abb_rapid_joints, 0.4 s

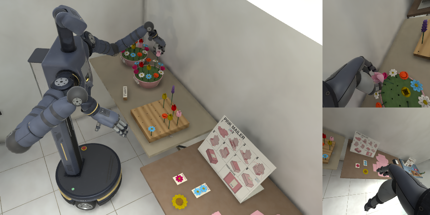R joints 93 107 -50 120 -79 91 -163, 329 -460 497, 0 0 -100, 100 0 0, 96, tips 15 -12 123, 21 106 124, 4 106 125, -13 107 122, -28 104 102. L joints 29 45 10 92 42 -97 -8, 531 503 269, -12 6 -99, -99 0 12, 16, tips 15 -24 124, 15 -66 125, 7 -45 63, -10 -43 56, -22 -42 51. Torso joints 818. Base. Camera 486 -1147 1321, 4 71 -70, 100 0 7
T_ROB_R: MoveAbsJ [92.7,106.9,-50.3,120.1,-78.5,90.9,-163.4], vmax, fine, tool0;
T_ROB_R: g_MoveTo 96.0;
T_ROB_R: Set_thumb [15.0,-12.1,123.1];
T_ROB_R: Set_index [21.1,105.7,124.2];
T_ROB_R: Set_middle [4.0,106.3,125.3];
T_ROB_R: Set_ring [-12.5,106.7,121.6];
T_ROB_R: Set_little [-28.1,104.4,102.2];
T_ROB_L: MoveAbsJ [28.5,45.1,10.1,92.3,42.1,-96.6,-7.8], vmax, fine, tool0;
T_ROB_L: g_MoveTo 16.1;
T_ROB_L: Set_thumb [14.9,-24.3,124.1];
T_ROB_L: Set_index [15.2,-65.9,125.5];
T_ROB_L: Set_middle [6.5,-44.8,62.8];
T_ROB_L: Set_ring [-9.9,-43.0,55.9];
T_ROB_L: Set_little [-21.9,-42.2,50.6];
Set_torso [818.1];
Set_base [0.0,0.0,0.0];

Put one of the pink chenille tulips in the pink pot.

T_ROB_R: MoveAbsJ [92.7,106.9,-50.3,120.2,-78.5,90.9,-163.3], vmax, fine, tool0;
T_ROB_R: Set_thumb [14.9,-12.0,123.1];
T_ROB_L: MoveAbsJ [23.1,44.1,11.6,91.8,41.3,-92.1,-9.2], vmax, fine, tool0;
T_ROB_L: g_MoveTo 0.6;
T_ROB_L: Set_thumb [16.0,-36.4,121.4];
T_ROB_L: Set_index [16.4,-53.8,122.4];
T_ROB_L: Set_middle [6.5,-44.8,62.7];
T_ROB_L: Set_ring [-10.0,-43.2,55.8];
T_ROB_L: Set_little [-21.5,-42.2,50.5];
Set_base [0.0,0.1,0.0];
